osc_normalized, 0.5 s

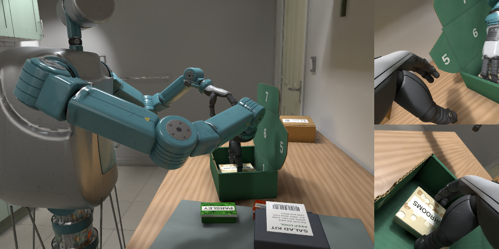R 546 3 891, 0 0 -100, 3 100 0, 80, tips 15 -1 125, 21 94 125, 4 94 126. L 546 201 1020, 9 -34 -93, -89 40 -24, 70, tips 15 -5 125, 21 -89 125, 4 -89 125. Base. Camera 336 -879 1230, 6 98 -21, 100 -7 -4

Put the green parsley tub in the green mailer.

[-0.091, -0.467, 0.358, 0.019, 0.104, -0.053, -0.65, 0.000, 0.000, 0.000, 0.000, 0.000, 0.000, 0.000, 0.000, 0.000, 0.000, 0.000, 0.000, 0.000, 0.000, 0.000, -0.45, 0.000, 0.000, 0.000, 0.000, 0.000, 0.000, 0.000, 0.000, 0.000, 0.000, 0.000, 0.000]
